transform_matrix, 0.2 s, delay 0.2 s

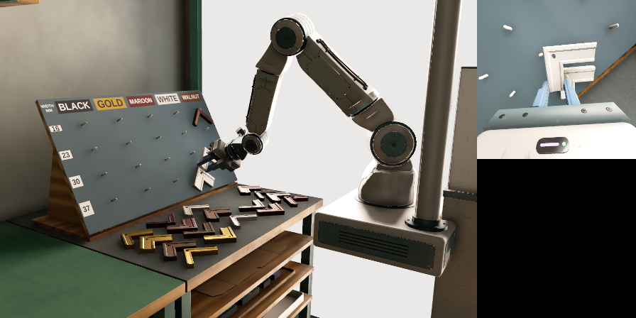R 658 36 118, 88 2 -47, -31 -72 -62, 29. Camera -277 1203 449, 55 -81 -20, -82 -57 1
matrix: 0.353 -0.313 0.882 0.658 -0.698 -0.716 0.025 0.036 0.624 -0.624 -0.471 0.118; gripper: 0.029

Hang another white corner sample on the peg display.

matrix: 0.347 -0.312 0.884 0.665 -0.698 -0.716 0.022 0.035 0.626 -0.625 -0.466 0.115; gripper: 0.000
